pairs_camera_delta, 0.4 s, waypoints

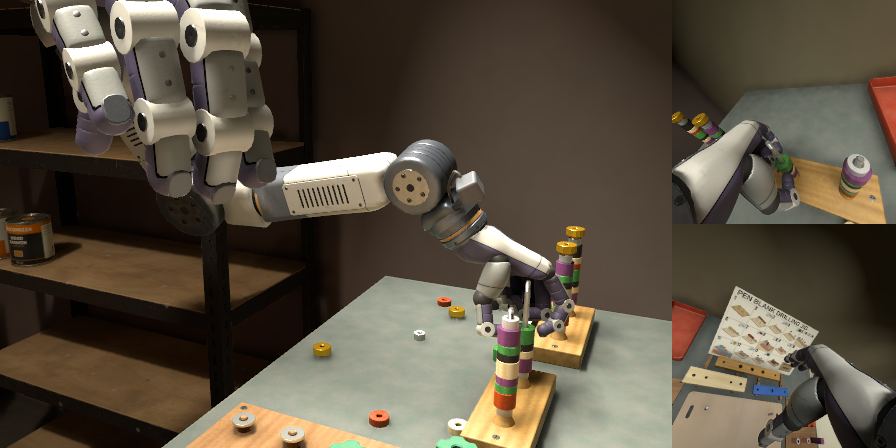R -73 -34 257, 0 97 25, 69 18 -70, 96, tips 15 -12 123, 21 106 124, 4 106 125, -13 107 122, -28 104 102. L 214 133 720, 6 100 -5, -99 5 -16, 18, tips 17 -23 106, 17 -70 107, 6 -44 73, -10 -41 64, -22 -39 58. Camera 387, 0 -97 -25

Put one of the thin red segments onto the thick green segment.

R: position x=-1 y=+1 z=+1 rotation rx=+0.0 ry=+0.2 rz=+0.1 | L: position x=-50 y=-15 z=+17 rotation rx=+8.4 ry=+0.0 rz=+1.8 grip=-1 thumb thumb_x=+0 thumb_y=+0 thumb_z=+0 index index_x=+0 index_y=+1 index_z=+0 middle middle_x=+0 middle_y=+0 middle_z=+1 ring ring_x=+0 ring_y=+1 ring_z=+2 little little_x=+0 little_y=+0 little_z=+1
